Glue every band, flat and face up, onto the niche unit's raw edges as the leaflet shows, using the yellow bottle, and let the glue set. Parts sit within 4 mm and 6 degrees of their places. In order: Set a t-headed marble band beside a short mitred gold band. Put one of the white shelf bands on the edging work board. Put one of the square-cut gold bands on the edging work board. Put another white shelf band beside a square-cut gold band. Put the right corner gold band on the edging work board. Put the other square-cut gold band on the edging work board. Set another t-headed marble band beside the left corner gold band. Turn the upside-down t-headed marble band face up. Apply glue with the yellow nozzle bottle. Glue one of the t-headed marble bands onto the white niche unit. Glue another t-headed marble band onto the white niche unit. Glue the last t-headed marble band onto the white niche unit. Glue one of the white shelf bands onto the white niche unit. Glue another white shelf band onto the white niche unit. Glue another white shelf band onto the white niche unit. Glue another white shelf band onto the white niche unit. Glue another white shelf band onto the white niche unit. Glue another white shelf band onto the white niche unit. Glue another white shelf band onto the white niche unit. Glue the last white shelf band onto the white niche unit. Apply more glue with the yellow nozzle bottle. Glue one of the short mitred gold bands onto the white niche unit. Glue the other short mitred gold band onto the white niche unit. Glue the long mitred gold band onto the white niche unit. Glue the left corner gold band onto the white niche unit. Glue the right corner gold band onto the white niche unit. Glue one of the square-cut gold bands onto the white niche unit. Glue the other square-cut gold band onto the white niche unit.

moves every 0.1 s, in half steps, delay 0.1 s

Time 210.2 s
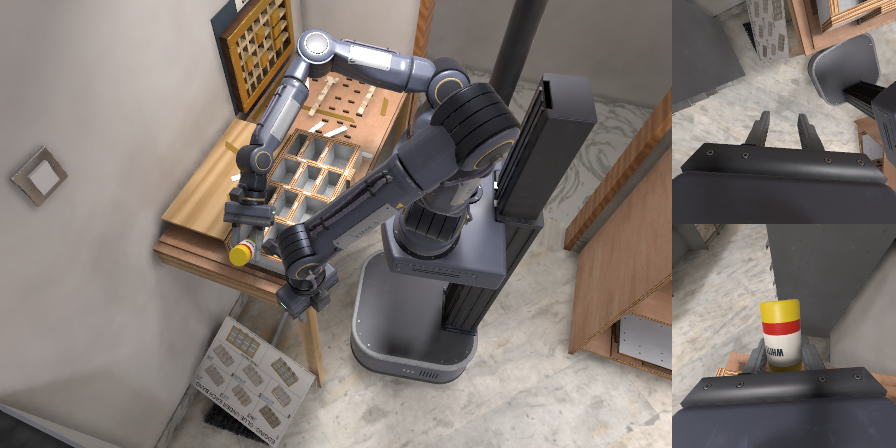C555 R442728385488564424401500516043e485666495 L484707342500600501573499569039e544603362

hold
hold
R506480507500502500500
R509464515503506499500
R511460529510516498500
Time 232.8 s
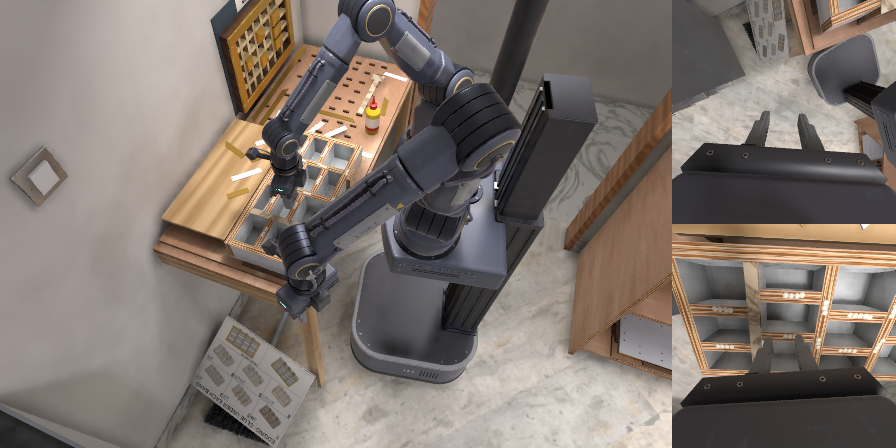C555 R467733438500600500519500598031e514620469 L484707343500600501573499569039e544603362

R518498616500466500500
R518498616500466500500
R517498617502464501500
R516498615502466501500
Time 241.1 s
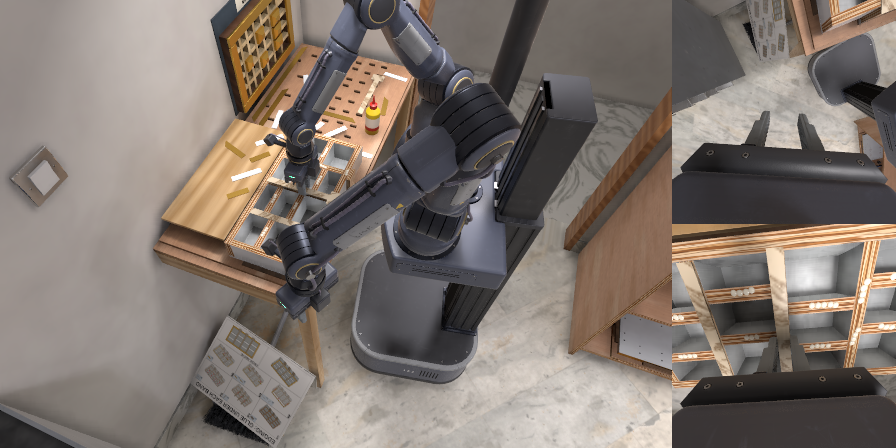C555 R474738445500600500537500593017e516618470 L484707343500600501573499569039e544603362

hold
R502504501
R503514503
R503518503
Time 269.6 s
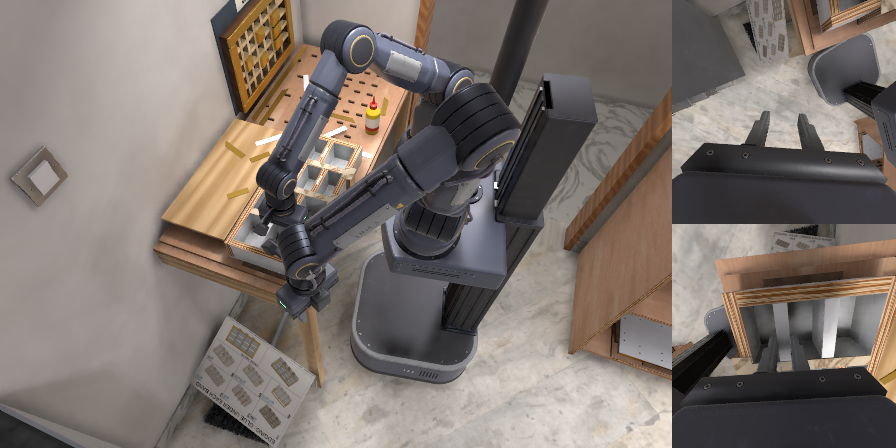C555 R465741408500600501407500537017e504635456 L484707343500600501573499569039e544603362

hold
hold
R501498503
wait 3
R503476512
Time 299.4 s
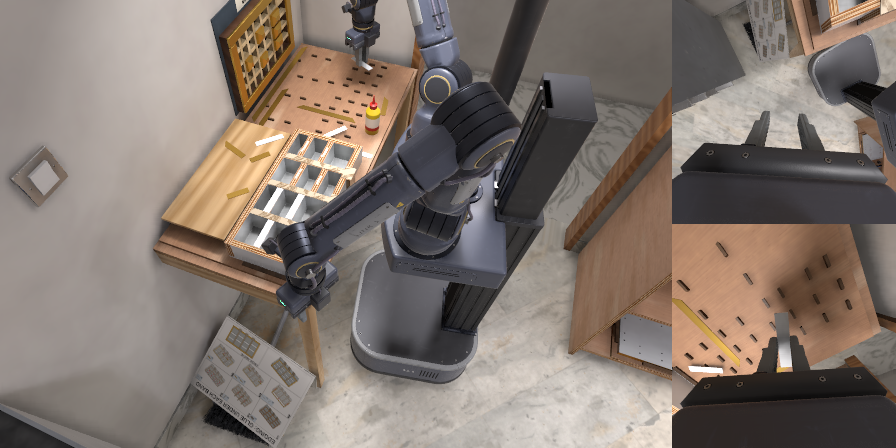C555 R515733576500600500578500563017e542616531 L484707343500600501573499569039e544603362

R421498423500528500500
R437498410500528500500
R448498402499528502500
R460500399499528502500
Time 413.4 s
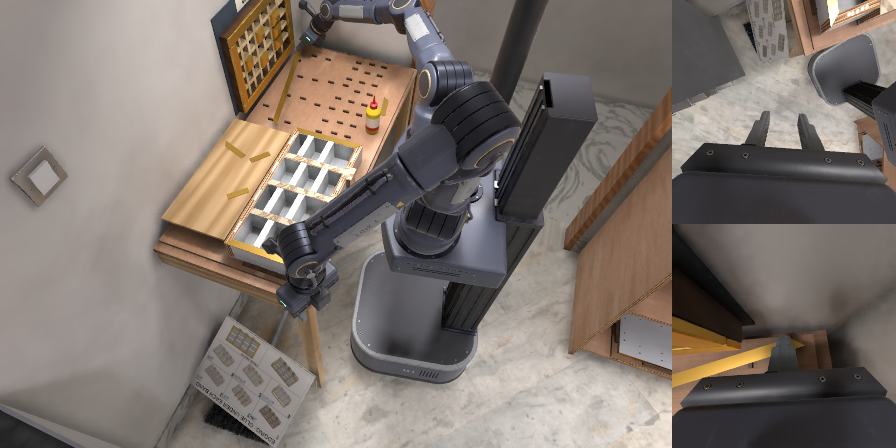C555 R460755632442578523536500593000e550685569 L484707343500600501573499569039e544602362

R495498496499488502500
R496498498499492502500
R498498499500494500500
hold
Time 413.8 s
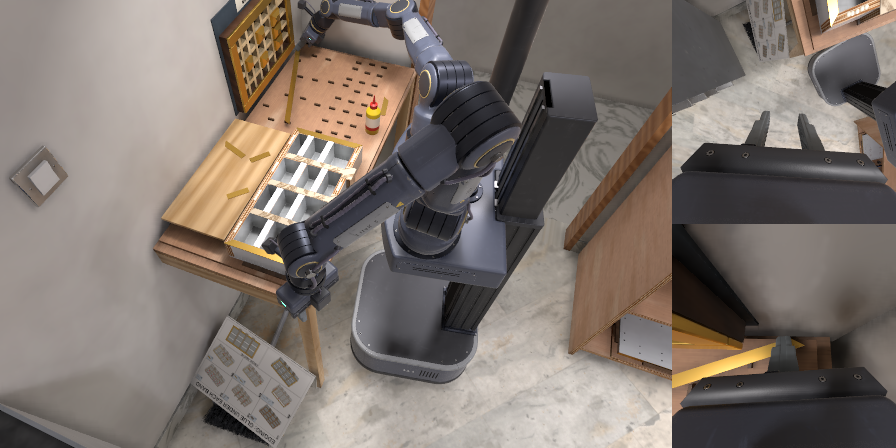C555 R458755631439577517527500596000e548689568 L484707343500600501573499569039e544602362

hold
R503496499
R503492499
R503486499
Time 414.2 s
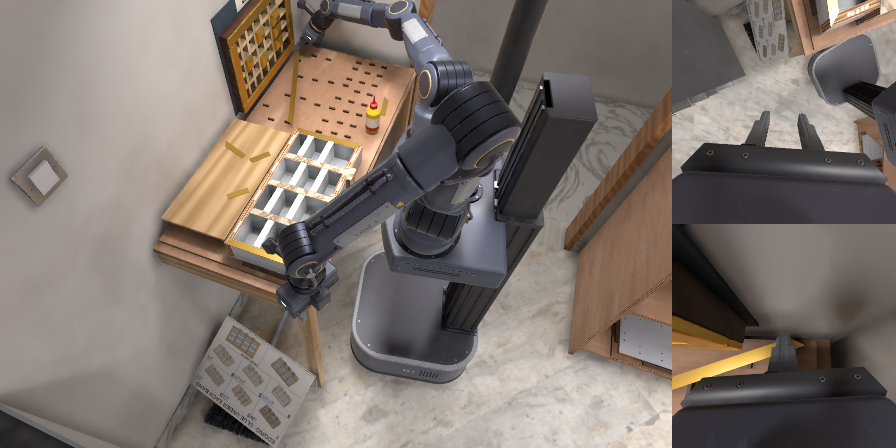C555 R458755632439578516526500597000e547689568 L484707343500600501573499569039e544602362

R503478497
R519464493
R538448489e555458514
R555432485
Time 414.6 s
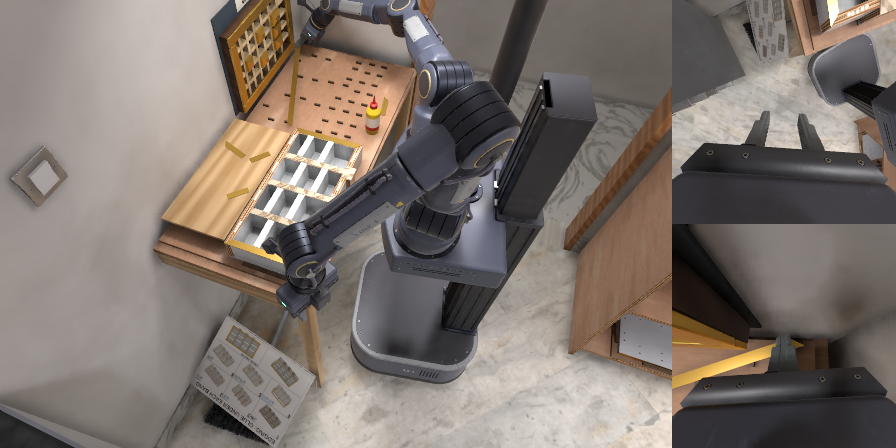C555 R459751631439578516526500597000e550686569 L484707343500600501573499569039e544602362

R558424483
R539448487
hold
hold
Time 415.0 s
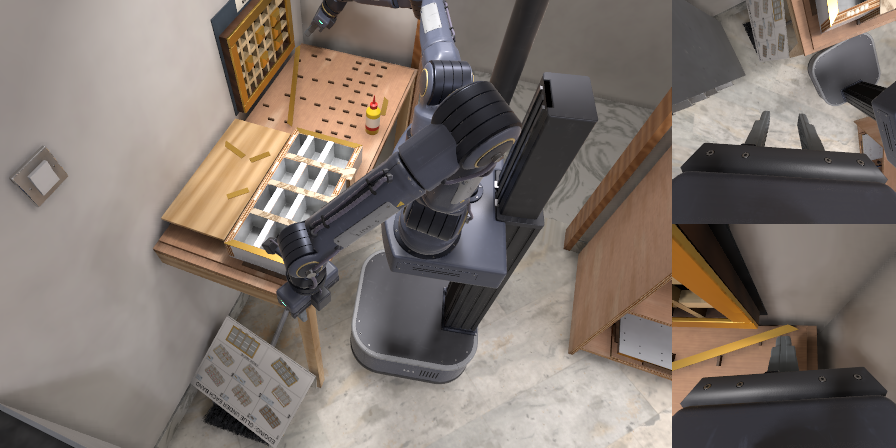C555 R470738628439577517526500597000e564674570 L484707343500600501573499569039e544602362

hold
hold
hold
R499480488501496498531
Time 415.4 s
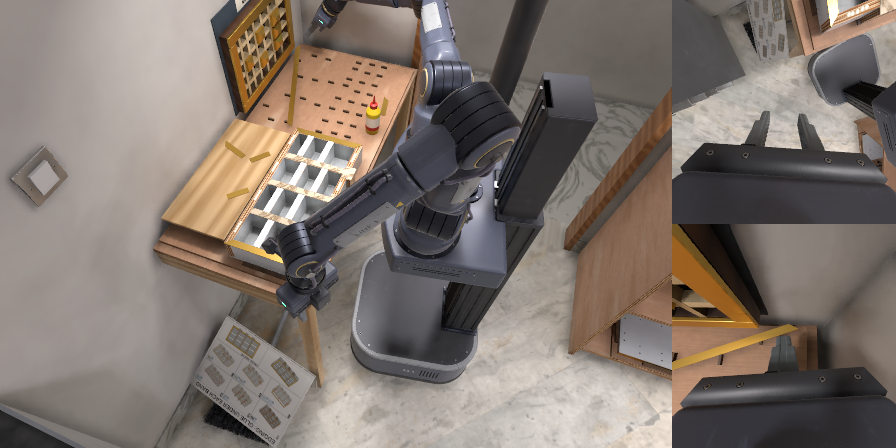C555 R470738628439578516526500597000e564674570 L484707343500600501573499569039e544603362

R497466477500490496500
R496466465500478491500
R495478458500470489500
R492486455499464487500
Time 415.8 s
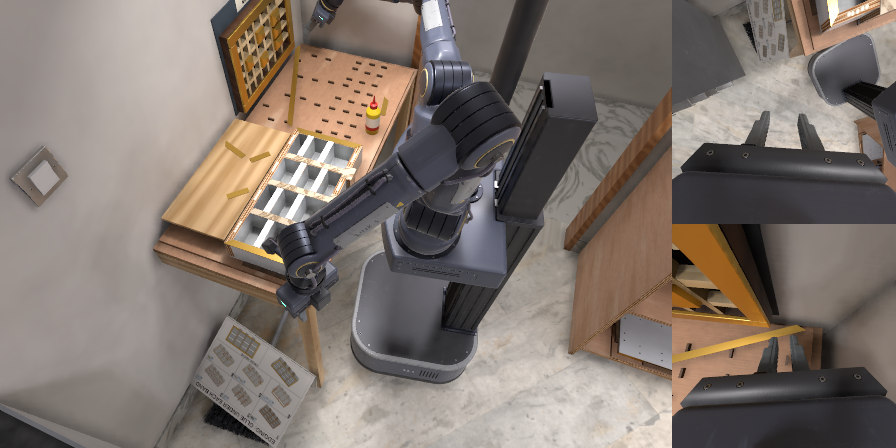C555 R469733623441580510515499599024e564671570 L484707343500600501573499569039e544602362

R494492455501464487500
R494494455501464487500
R496496454504464486500
R495496454504464486500
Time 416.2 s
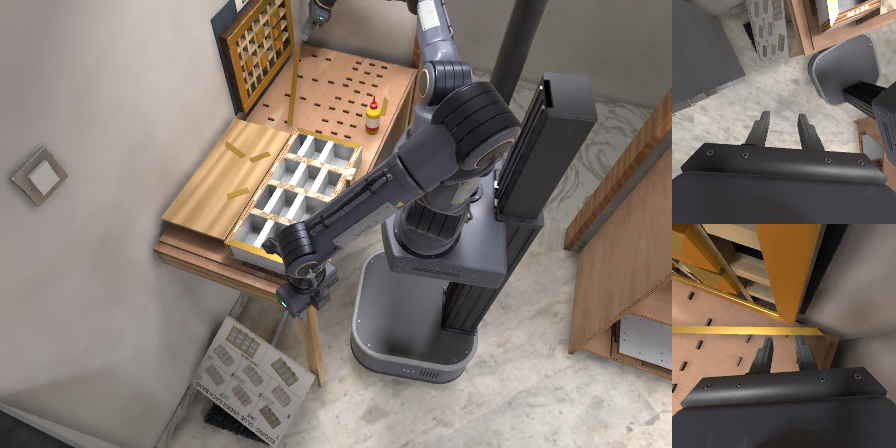C555 R467732614448586496489498599031e559670569 L484707343500600501573499569039e544603362

R496500456504466486500e475504497
R495500458506466487500
R496500456508464488500
R496498456508464488500
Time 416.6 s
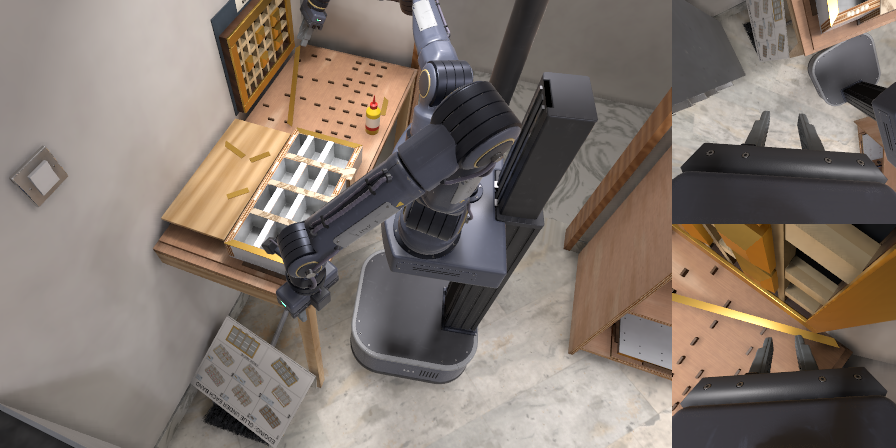C555 R465732605459590487464497593031e554670569 L484707343500600500573499569039e544602362

R495498458508464488500
R495500458509464489500
R497500459509464491500
R497498459509464491500
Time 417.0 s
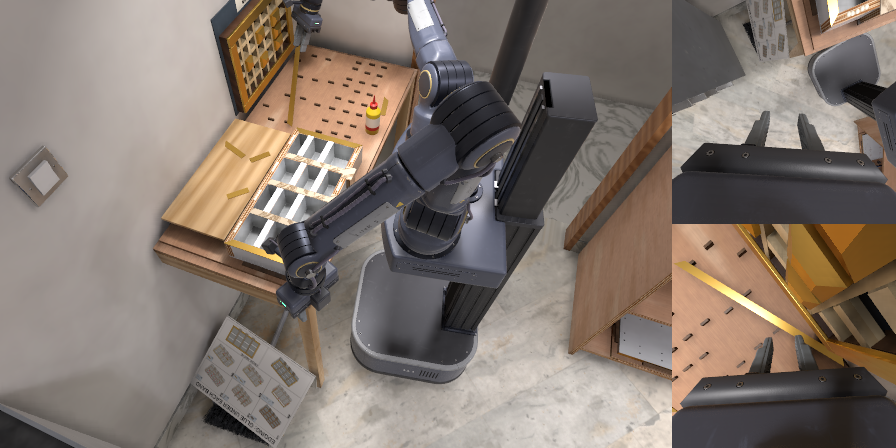C555 R464732597471594484440495580031e549668567 L484707343500600501573499569039e544602362

R494498460510464492500
R494498460512466492500
R494500460512466492500
R496502461511464494500e487496494
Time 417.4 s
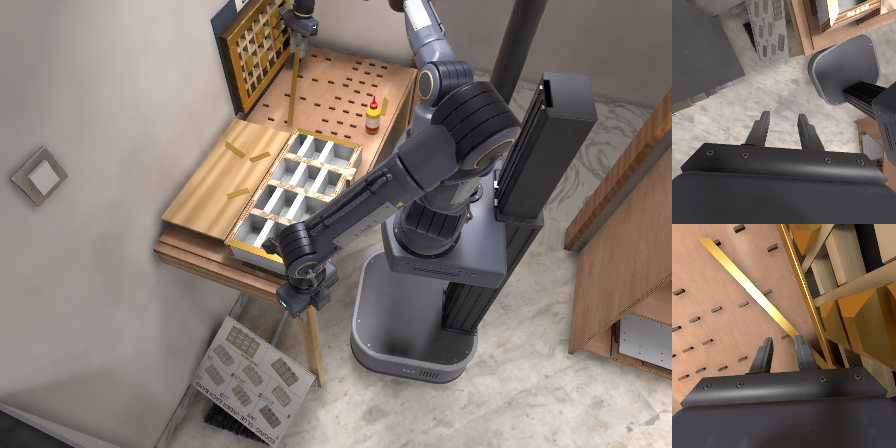C555 R462733588482597485419494559031e544664565 L484707343500600501573499569039e544602362

R494504460511464494500e487498494
R494506464513466495500e489496495
R494510464515464496500
R493516466514464498500
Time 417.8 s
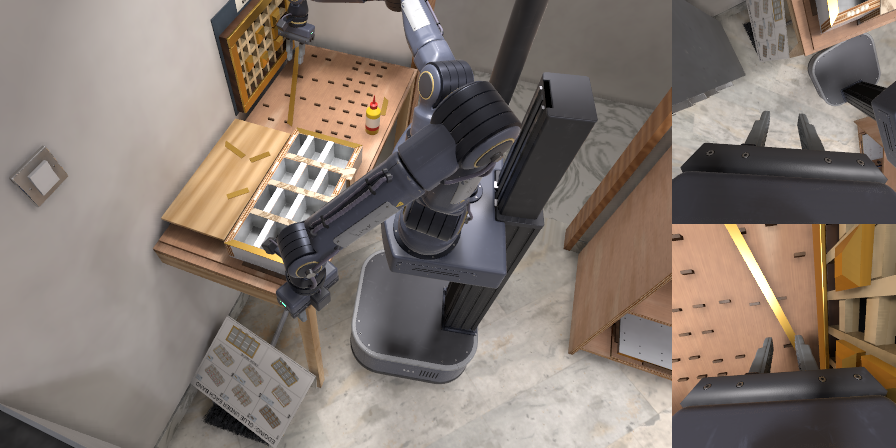C555 R461734580489599491407493535031e542663564 L484707343500600501573499569039e544602362

R493522471513464499500
R496528474513464499500
R498532479513466499500
R499536487509474500500
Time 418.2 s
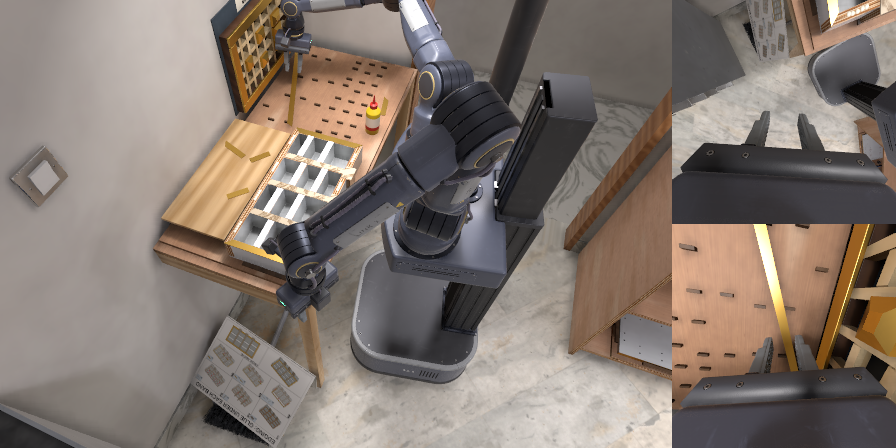C555 R460740575491600498401491509031e540664564 L484707343500600501573499569039e544602362

R499536493506484501500
R500524496
R501506498500498500500
hold
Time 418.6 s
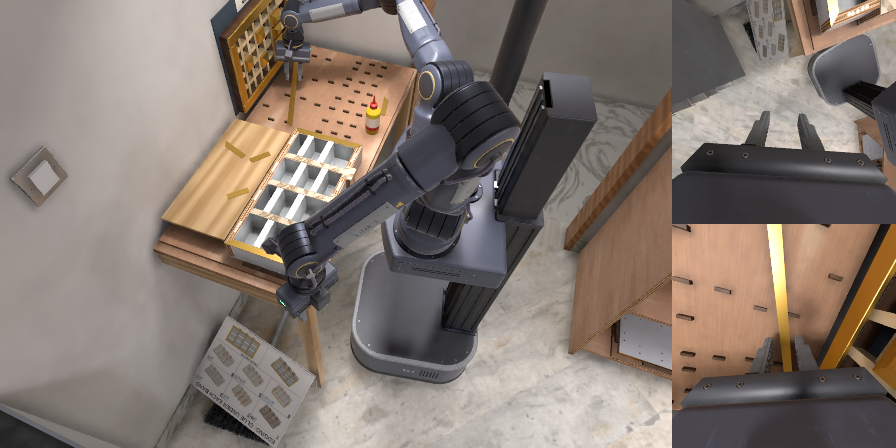C555 R459746574491600500400491501031e539666564 L484707343500600501573499569039e544602362

hold
R499520502e497522503
R497542503
R497548501
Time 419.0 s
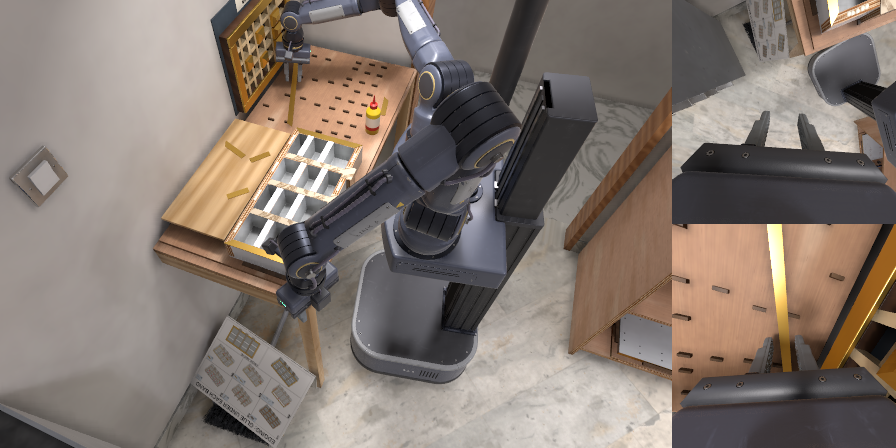C555 R459750574492600500400492501031e538670564 L484707343500600501573499569039e544603362

R498540499
R500526500502502501500
R500514500
R501506498
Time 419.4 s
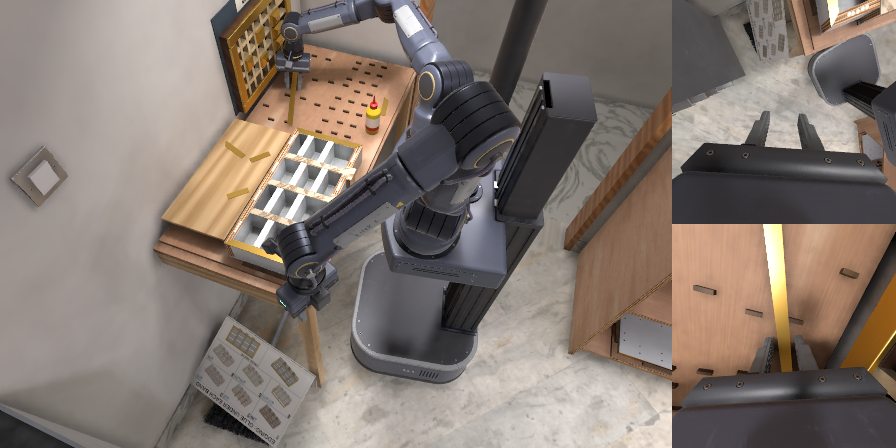C555 R458756575491600500400491502031e537673564 L484707343500600501573499569039e544603362

hold
hold
R501496498500500500482
hold
hold
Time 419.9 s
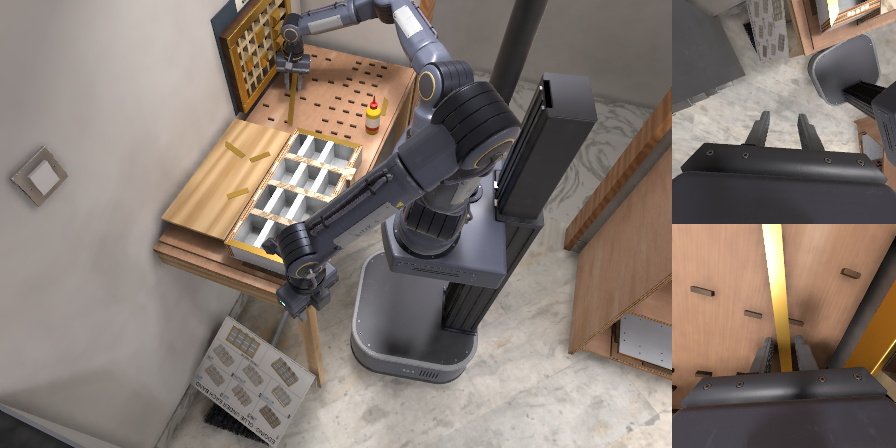C555 R458757574491600500400491502031e537673564 L484707343500600501573499569039e544603362

hold
hold
hold
hold
R503498499500500500495
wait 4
R502500501
hold
hold
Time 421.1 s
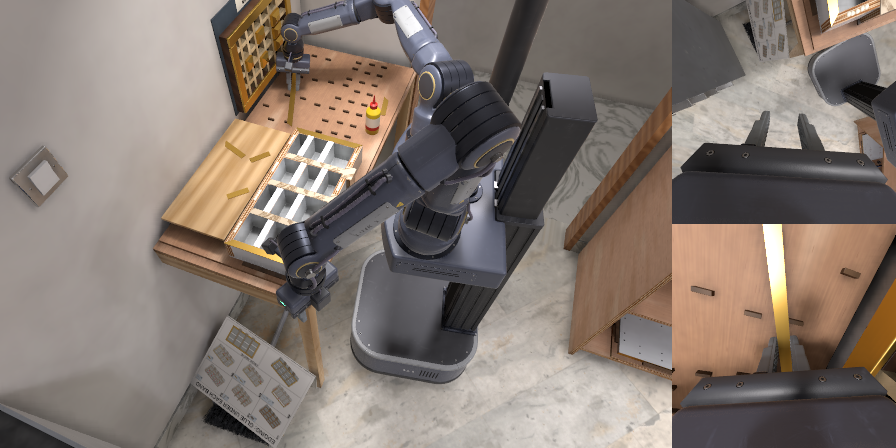C555 R458757575491600500400491502017e537673564 L484707343500600501573499569039e544603362

hold
R508480497
R517458492
R536438483
R557430475e558442507
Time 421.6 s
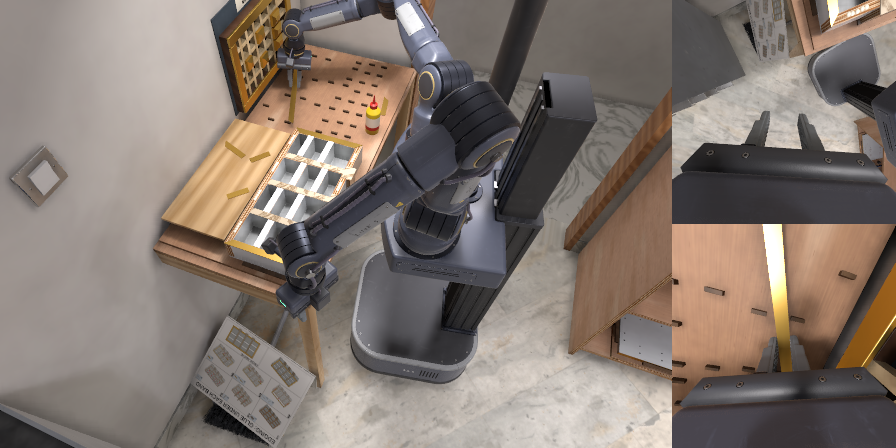C555 R462750573491600500400491502017e541667565 L484707343500600501573499569039e544603362

R573430469e573438504
R584432465e580432497
R588436461e582428489
R590436462e582426480
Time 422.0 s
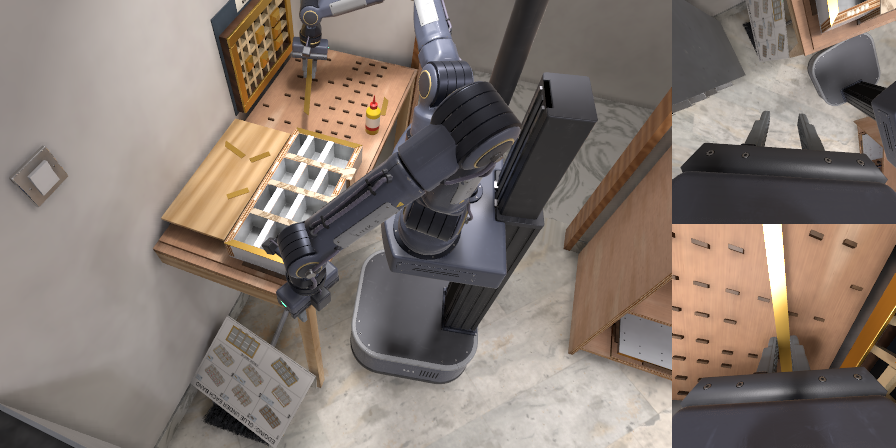C555 R478735566491600501400491502017e558652564 L484707343500600501573499569039e544603362

R583442463e576430473
R576448464498506499500e568436467
R544464476498520499500
R517480488500532500500
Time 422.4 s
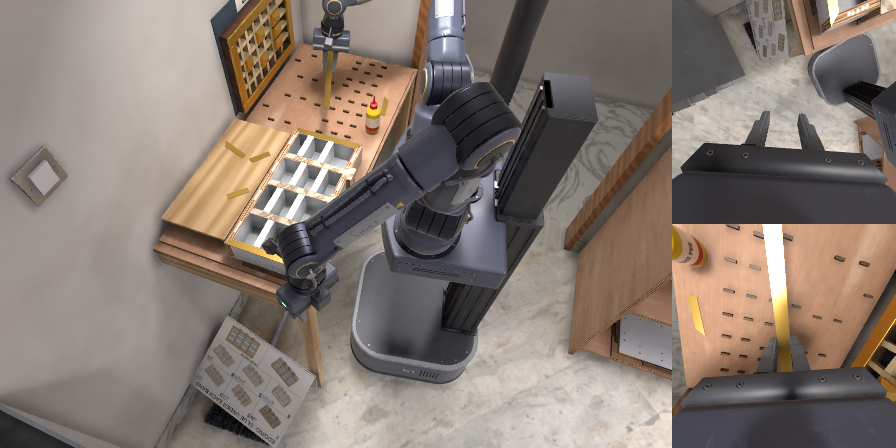C555 R493725559491600501401491509017e571639558 L484707343500600501573499569039e544603362

R500490496500536500500
R497492497500538500500
R499492497500538500500
R499492497500540500500
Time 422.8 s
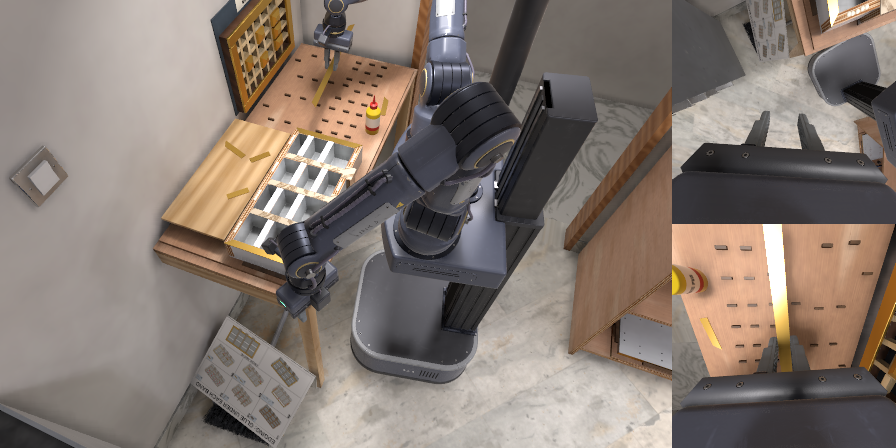C555 R492724559492600503406491532017e570636556 L484707343500600501573499569039e544603362

R501492498500540500500e494490493
R501492498500538500500
R501492498500538500500
R501492498500540500500
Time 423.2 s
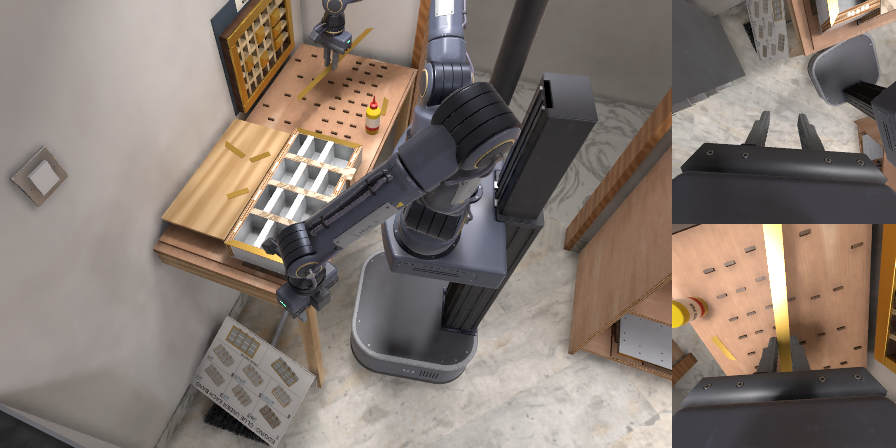C555 R492722558493600505421492560017e568632553 L484707343500600501573499569039e544603362

R502492501500538500500
R502492501499538502500
R502492501499538502500
R503492499500540500500
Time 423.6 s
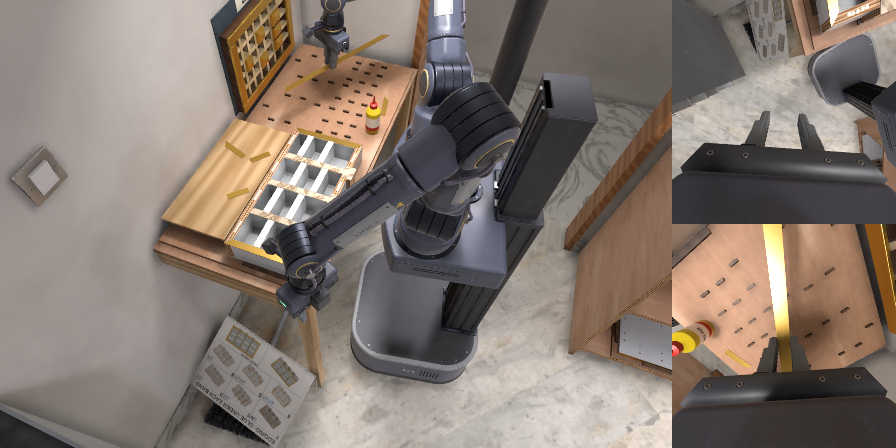C555 R492721559494600507441491580017e566629551 L484707343500600501573499569039e544603362

R503492499500540500500e492492494
R503492499502540501500e494494495
R502494501500538500500
R503494499500538500500
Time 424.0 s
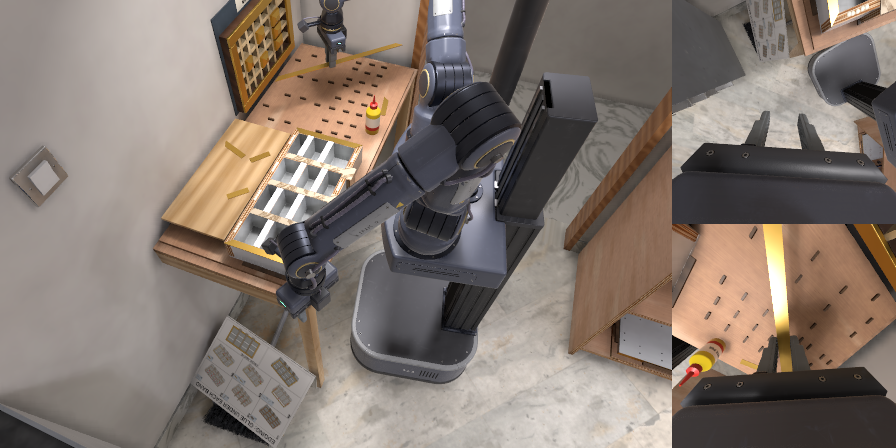C555 R492720559496600508463491592017e565628550 L484707343500600501573499569039e544602362

R503494499500538500500
R503494499500538500500
R501494498500540500500
R500496500500540500500
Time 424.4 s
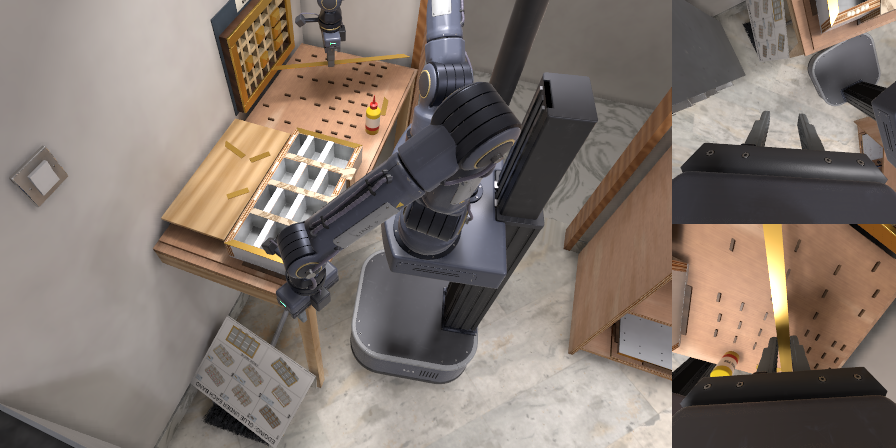C555 R492719559499600509490491599017e563626548 L484707343500600501573499569039e544603362

R498498499500538500500
R501498498500538500500
R501498498500538500500e493502501
R501498498500538500500
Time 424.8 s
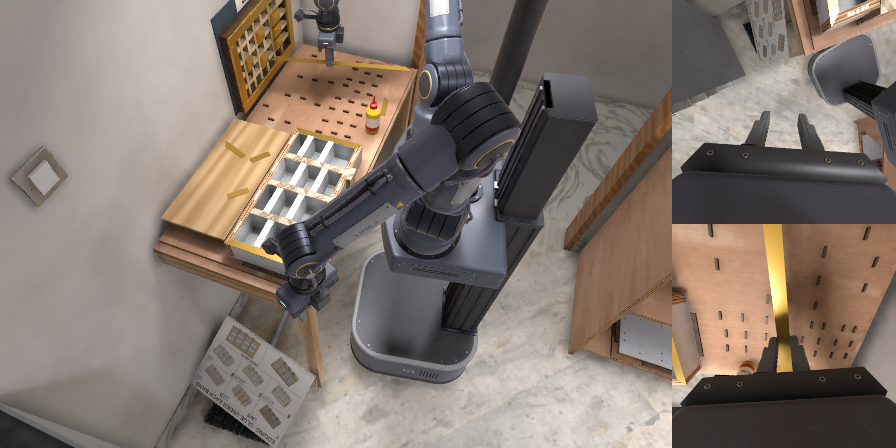C555 R492719559502600509519491598017e561625547 L484707343500600501573499569039e544603362

R501500498500538500500
R501498498500540500500
R503498497500538500500
R503498497500536500500
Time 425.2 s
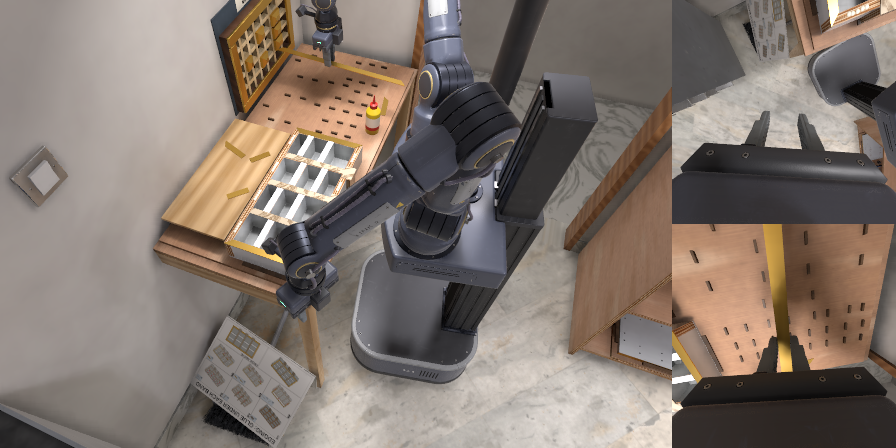C555 R491719559504600508546491588017e559625547 L484707343500600501573499569039e544603362

R503498499500522500500
R503498499
hold
hold
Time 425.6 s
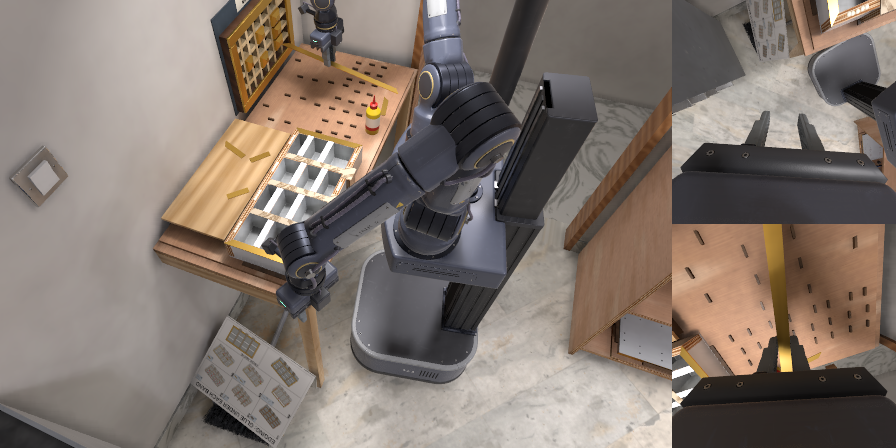C555 R492719558505600507557491581017e558625546 L484707343500600501573499569039e544603362

R503498499500516500500
R503498497500532500500
R504498495500540500500e498500499
R507498494499540502500
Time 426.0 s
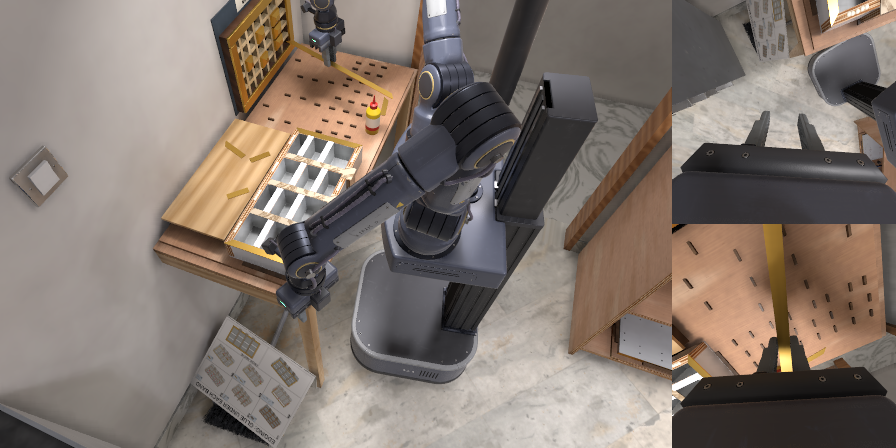C555 R492719558506600506571491569017e557624546 L484707343500600501573499569039e544603362

R507500494499540502500
R507498494500538500500
R505498494500538500500
R508498493500538500500
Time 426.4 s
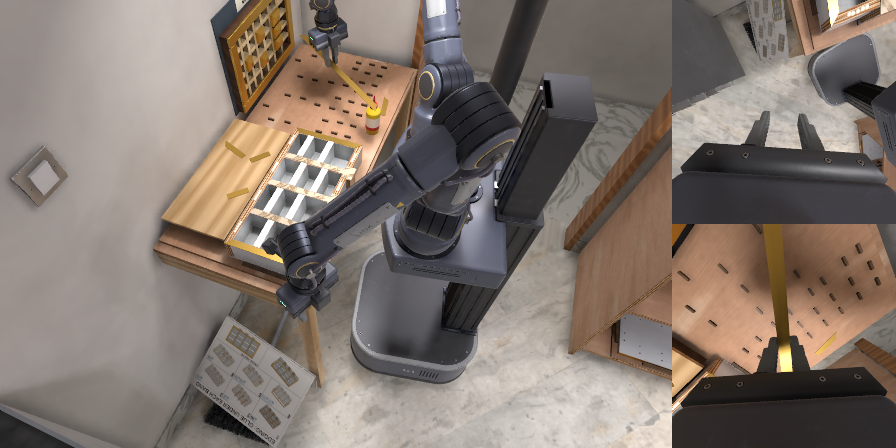C555 R493719557507600504588492546017e557623545 L484707343500600501573499569039e544603362

R510498493500538500500
R509498491500538500500
R507500490500538500500
R508500488500540500500e503496497
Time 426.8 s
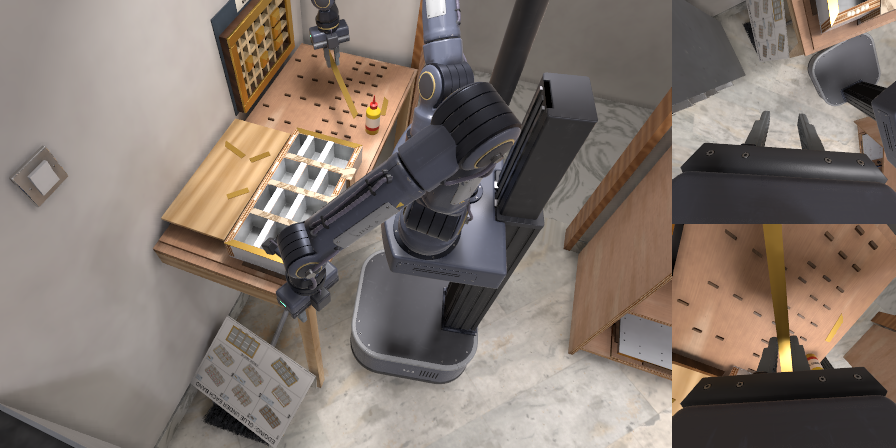C555 R494719556508600502597492523017e557622543 L484707343500600501573499569039e544603362

R509498489500540500500e503496497
R509498489500538500500e505494494
R510498487500538500500e502492490
R508498486500538500500e501492492
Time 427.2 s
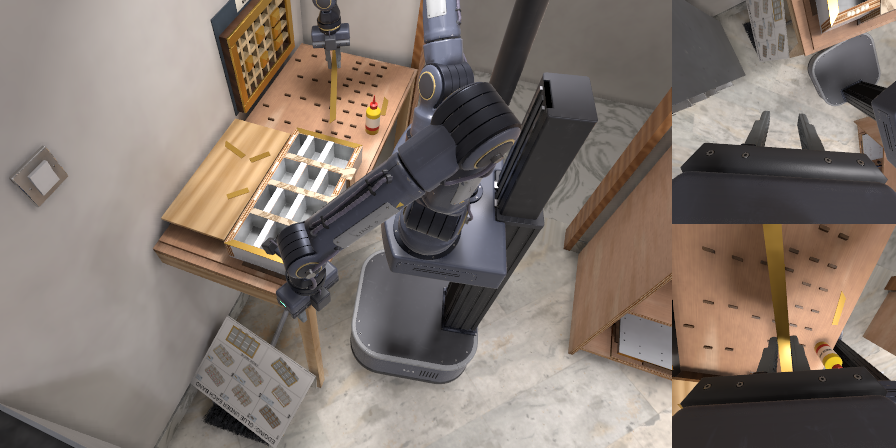C555 R496719553509600499599491491017e557621542 L484707343500600501573499569039e544603362

R508498486500540500500
R505498480500536500500
R493498457500526500500
R476498432500516500500
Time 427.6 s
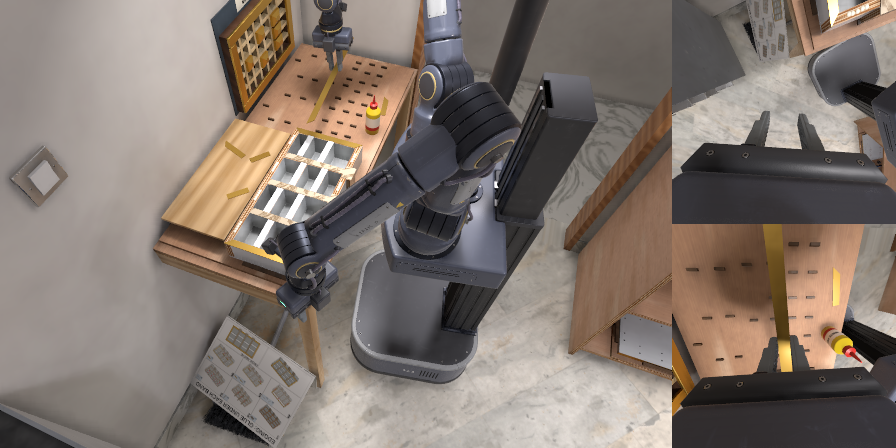C555 R496719550508600497594491468017e557619541 L484707343500600501573499569039e544603362

R462498410
R455500401499502502500e461508500
R455500396e454512499
R456498399e447514496
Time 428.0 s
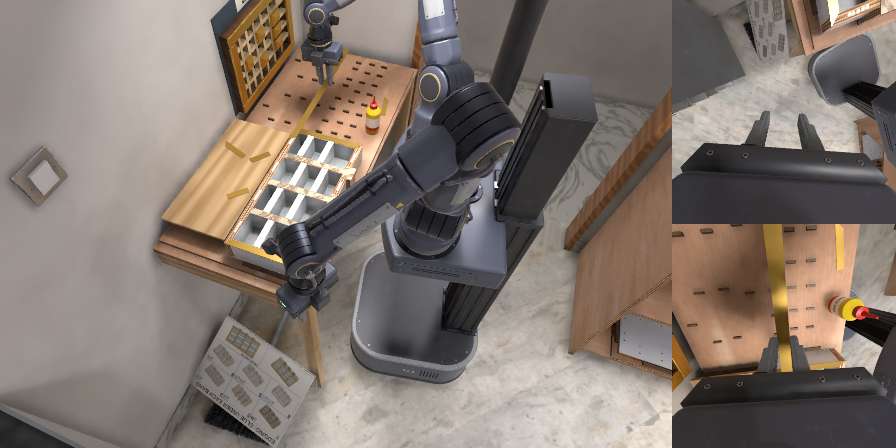C555 R488719531508600497593492463017e551619539 L484707343500600501573499569039e544603362

R453498395e439514490
R450498396e431518487
R452498397e429520481
R456498399e430520475
